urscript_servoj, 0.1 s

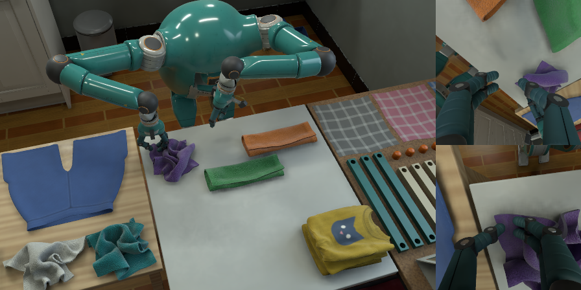R joints 112 104 -77 138 100 -80 -25, 370 -291 798, 0 0 -100, 7 100 0, 12, tips 0 -14 143, 12 15 145, -12 15 145. L joints 135 43 -72 112 -73 81 59, 385 -66 900, -1 -21 -98, 76 -64 13, 32, tips 0 25 145, 12 -24 146, -12 -24 146. Torso joints 304. Base. Camera 1299 -354 1993, -58 19 -79, 28 96 2
servoj([1.9523, 1.8122, -1.3444, 2.4151, 1.7402, -1.3950, -0.4441]) # right
rq_move(230) # right
set_thumb([0.000, -0.014, 0.143]) # right
set_index([0.012, 0.015, 0.145]) # right
set_middle([-0.012, 0.015, 0.145]) # right
servoj([2.3530, 0.7583, -1.2520, 1.9495, -1.2721, 1.4105, 1.0251]) # left
rq_move(190) # left
set_thumb([0.000, 0.025, 0.145]) # left
set_index([0.012, -0.024, 0.146]) # left
set_middle([-0.012, -0.024, 0.146]) # left
set_torso([0.304])
set_base([0.000, 0.000, 0.0000])

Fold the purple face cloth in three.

servoj([1.9491, 1.8059, -1.3463, 2.4158, 1.7342, -1.3933, -0.4376]) # right
rq_move(255) # right
set_thumb([0.000, -0.005, 0.139]) # right
set_index([0.012, 0.006, 0.142]) # right
set_middle([-0.012, 0.006, 0.142]) # right
